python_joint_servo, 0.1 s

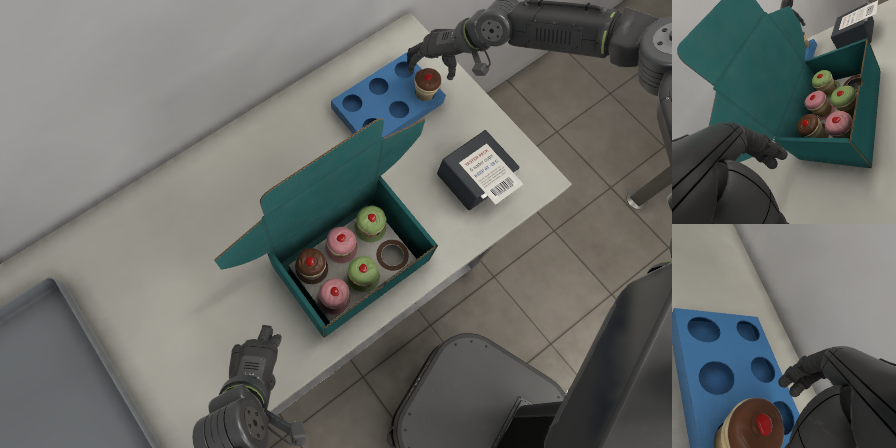R joints 83 64 -108 68 112 -31 -23, 589 -446 116, -1 0 -100, 96 27 -1, 69, tips 12 -2 104, 20 80 105, 5 80 105, -8 34 55, -18 33 50. L joints 109 66 -118 105 116 -45 -35, 499 238 238, 0 0 -100, -47 88 0, 79, tips 13 7 104, 20 -85 106, 5 -85 106, -8 -34 56, -18 -32 50. Torso joints 860. Base. Camera 371 253 1139, 18 -28 -94, -83 -55 1
right.servo_j([1.447, 1.109, -1.893, 1.186, 1.951, -0.533, -0.401])
right.gripper.move(0.069)
right.move_thumb(0.012, -0.002, 0.104)
right.move_index(0.020, 0.080, 0.105)
right.move_middle(0.005, 0.080, 0.105)
right.move_ring(-0.008, 0.034, 0.055)
right.move_little(-0.018, 0.033, 0.050)
left.servo_j([1.895, 1.146, -2.055, 1.833, 2.022, -0.791, -0.619])
left.gripper.move(0.079)
left.move_thumb(0.013, 0.007, 0.104)
left.move_index(0.020, -0.085, 0.106)
left.move_middle(0.005, -0.085, 0.106)
left.move_ring(-0.008, -0.034, 0.056)
left.move_little(-0.018, -0.032, 0.050)
torso.move(0.860)
base.move(0.000, 0.000, 0.000)

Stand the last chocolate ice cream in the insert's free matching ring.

right.servo_j([1.427, 1.099, -1.888, 1.172, 1.963, -0.521, -0.415])
right.move_middle(0.005, 0.081, 0.105)
right.move_ring(-0.008, 0.034, 0.056)
right.move_little(-0.017, 0.033, 0.050)
left.move_thumb(0.013, 0.007, 0.105)
left.move_ring(-0.008, -0.034, 0.055)
left.move_little(-0.017, -0.032, 0.050)
